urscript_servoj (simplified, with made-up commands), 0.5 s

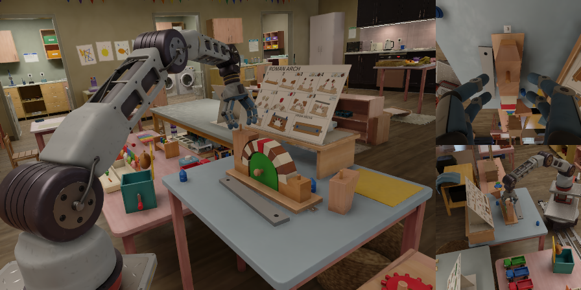R joints 26 52 48 -15 89 32, 904 -363 212, -26 -17 -95, 55 -84 -1, 65, tips 18 -40 146, 18 41 147, -18 40 147, -18 -40 146. Torso joints 332. Base. Camera -126 -319 472, 95 5 -31, 2 -100 -9
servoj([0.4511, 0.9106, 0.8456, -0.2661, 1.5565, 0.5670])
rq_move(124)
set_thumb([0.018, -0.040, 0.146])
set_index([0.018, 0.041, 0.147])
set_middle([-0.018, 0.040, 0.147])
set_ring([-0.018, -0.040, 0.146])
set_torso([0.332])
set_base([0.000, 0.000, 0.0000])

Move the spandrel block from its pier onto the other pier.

servoj([0.4478, 0.9277, 0.9297, -0.2736, 1.4543, 0.6001])
rq_move(161)
set_thumb([0.018, -0.030, 0.146])
set_index([0.018, 0.031, 0.147])
set_middle([-0.018, 0.031, 0.147])
set_ring([-0.018, -0.030, 0.147])
set_base([0.000, 0.000, 0.0001])
